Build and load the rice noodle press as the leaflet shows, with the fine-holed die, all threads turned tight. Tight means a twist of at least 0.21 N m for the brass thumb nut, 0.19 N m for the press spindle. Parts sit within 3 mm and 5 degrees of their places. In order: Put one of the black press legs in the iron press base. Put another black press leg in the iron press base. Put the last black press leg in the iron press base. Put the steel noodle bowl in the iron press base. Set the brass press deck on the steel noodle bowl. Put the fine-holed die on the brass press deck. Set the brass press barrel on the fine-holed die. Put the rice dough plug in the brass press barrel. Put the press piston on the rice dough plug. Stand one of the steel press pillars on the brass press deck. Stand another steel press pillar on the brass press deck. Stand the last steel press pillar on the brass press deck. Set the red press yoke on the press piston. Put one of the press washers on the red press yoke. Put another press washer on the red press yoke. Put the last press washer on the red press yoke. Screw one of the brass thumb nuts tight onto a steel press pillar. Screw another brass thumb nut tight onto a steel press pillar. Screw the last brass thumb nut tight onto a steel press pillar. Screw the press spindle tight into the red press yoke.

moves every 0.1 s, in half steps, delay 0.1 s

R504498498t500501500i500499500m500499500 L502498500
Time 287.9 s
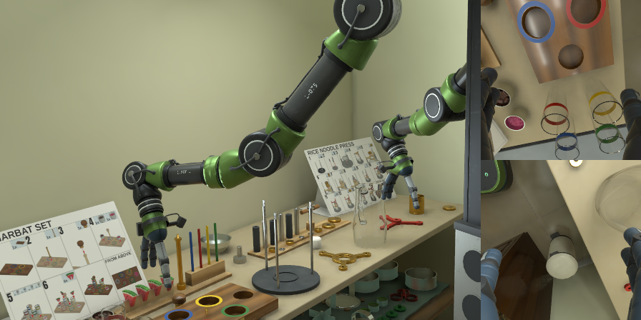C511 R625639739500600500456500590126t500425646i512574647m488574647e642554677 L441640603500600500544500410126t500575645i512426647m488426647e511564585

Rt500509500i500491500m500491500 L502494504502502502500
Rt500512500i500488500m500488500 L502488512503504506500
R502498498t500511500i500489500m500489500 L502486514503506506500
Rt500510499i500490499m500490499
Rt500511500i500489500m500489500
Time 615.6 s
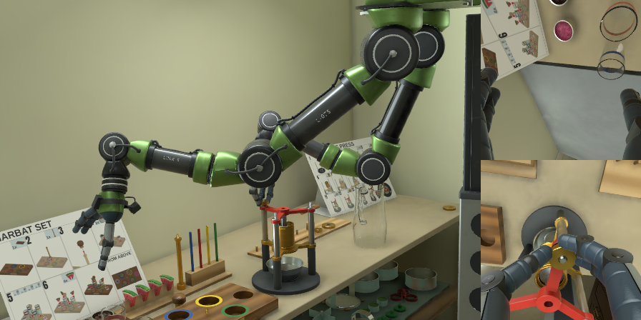C511 R508625706500600501553499585013t500483643i512506645m488520646e596600698 L404618594452587507551535421126t500575645i512426647m488426647e508572595

R505496495498554502500
R503496496498554502500
R503496496500552502500
R503496494500552502500
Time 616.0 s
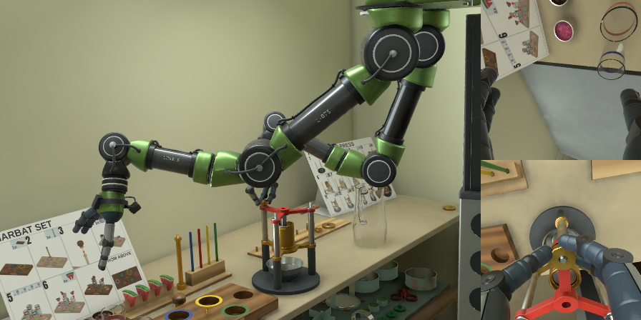C511 R509625706500600501576499566013t500483643i512506646m488520646e600602696 L404618594452587507551535421126t500575645i512426647m488426647e508572595

R503496494500552502500
R501496494498554502500
R501496494498554502500
R501496492498554502500
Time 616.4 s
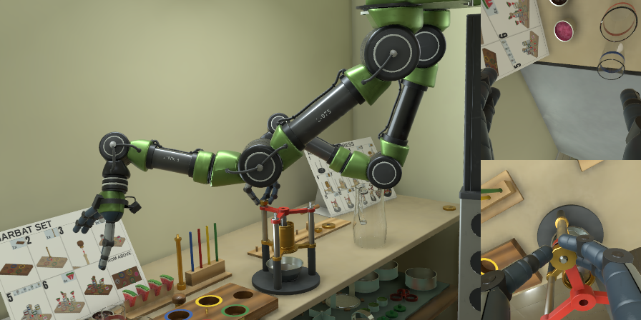C511 R509625707501600501591499541013t500484643i512506646m488520646e603603694 L404617594451587507551535421126t500575645i512426647m488426647e508572595

R501496492500552502500t500522490m500475490
R499496492500550502500
R499496490500536502500
hold
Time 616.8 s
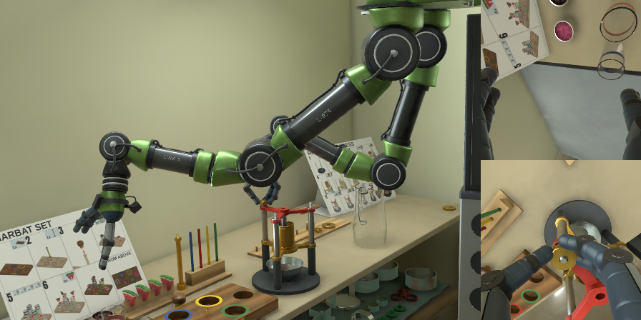C511 R509625707501600501599499513013t500484643i512506646m488521646e604604693 L404617594451587507551535421126t500575645i512426647m488426647e508572595

R497496490
hold
hold
R501498496500500500500m500474489
hold
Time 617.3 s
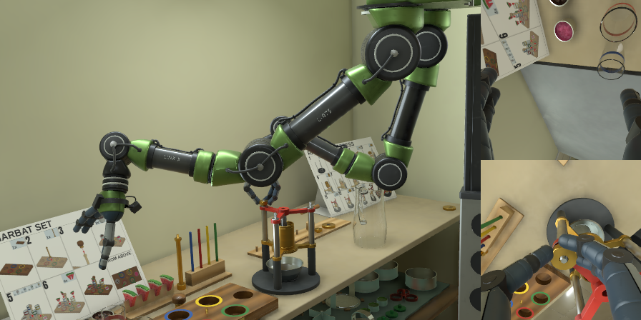C511 R509625707501600501600499504013t500484643i512506646m488521646e605604692 L404617594451587507551535421126t500575645i512426647m488426647e508572595

hold
hold
R502498498500500500500
hold
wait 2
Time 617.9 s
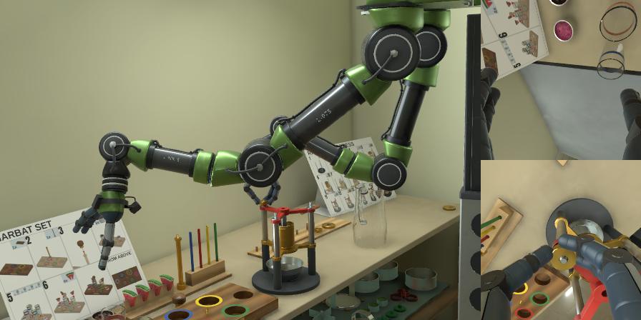C511 R510625707502600501600498505012t500484644i512506646m488520646e604604692 L404617594451587507551535421126t500575645i512426647m488426647e508572595

R502498500i500485493
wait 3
Rt500518492i500488494m500479491
Rt500507497i500495498m500491497
Rt500499500i500501500m500501500
Rt500498500i500502500m500502500
Rt500497500i500503500m500503500
Rt500497500i500504500m500503500
Rt500493501i500515500m500507500
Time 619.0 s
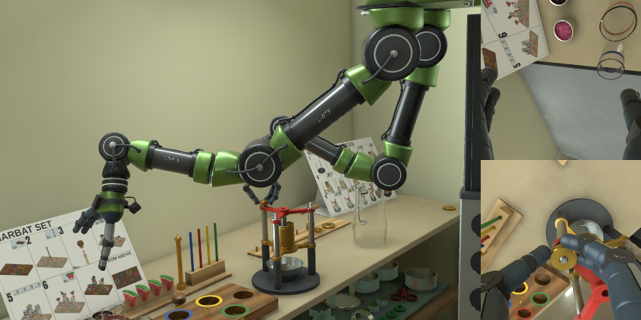C511 R509625707502600501600498505019t500480644i512509646m488524646e604604693 L404618594451587507551535421126t500575645i512426647m488426647e508572595

Rt500495501i500520500
Rt500496501i500520499m500502500
Ri500508500m500497500
Ri500500501
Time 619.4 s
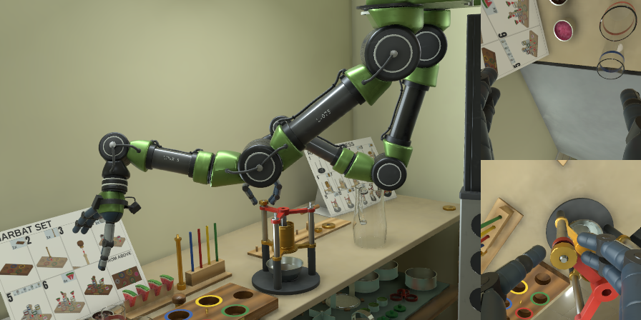C511 R509625707501600501600498505036t500475645i512528646m488529646e605604693 L404617594451587508551535421126t500575645i512426647m488426647e508572595

hold
R502500500500498500500
R501498496499482504500
R499496492499460504500
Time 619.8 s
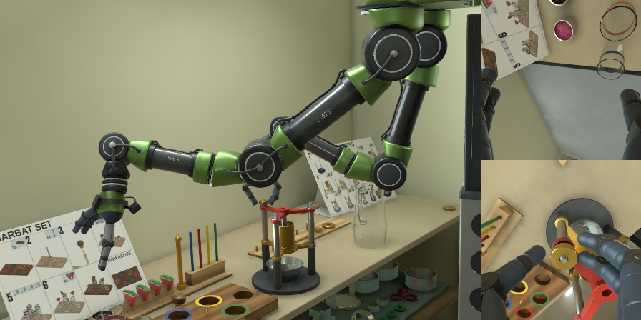C511 R509625707502600501600498505034t500475645i512526647m488526646e605604693 L404618594452587507551535421126t500575645i512426647m488426647e508572595

R499496492498442502500
R499498494500434500500
R500498498500432500500
R502498500498434500500
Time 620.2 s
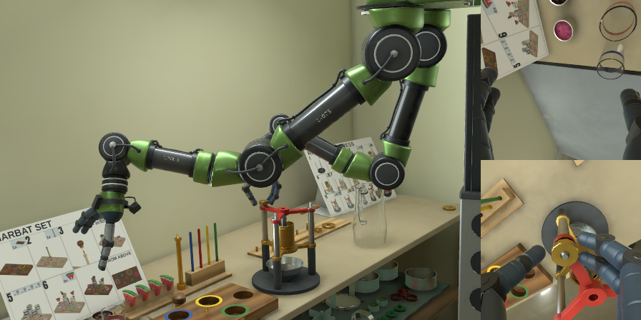C511 R509625706500600501594499535034t500475645i512526647m488525646e604603693 L404617594451587508551535421126t500575645i512426647m488426647e508572595

R502498500498450500500
hold
hold
hold
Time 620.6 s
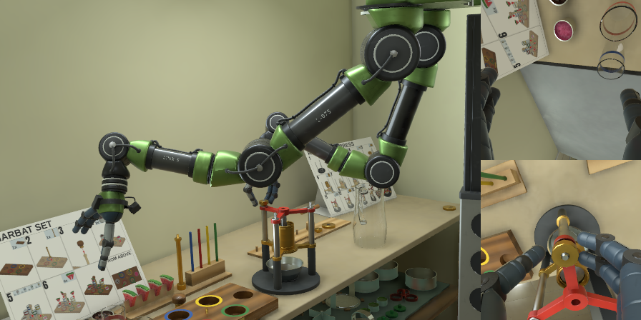C511 R509625706500600501581500558034t500475645i512526647m488526646e601602695 L404618594451587507551535421126t500575645i512426647m488426647e508572595

hold
hold
R506498503
R511498507
R513498510
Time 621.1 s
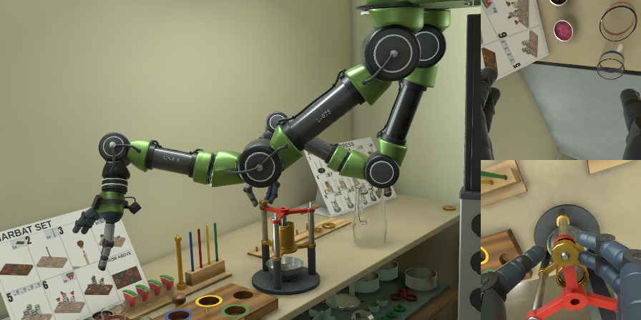C511 R509625706500600501581500559034t500475645i512526647m488526646e601602695 L404618594452587507551535421126t500575645i512426647m488426647e508572595

R512500513
R508498515
R504498516
R502498516
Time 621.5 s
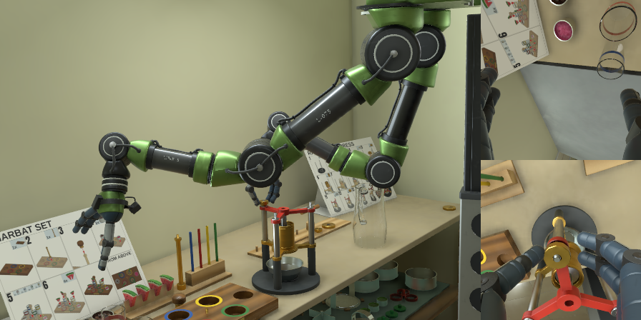C511 R510625708500600500581500559035t500474645i512526647m488526646e602603696 L404617594451587508551535421126t500575645i512426647m488426647e508572595

R502500516
R504500518t500501500
R504500518
R504498516t500502500
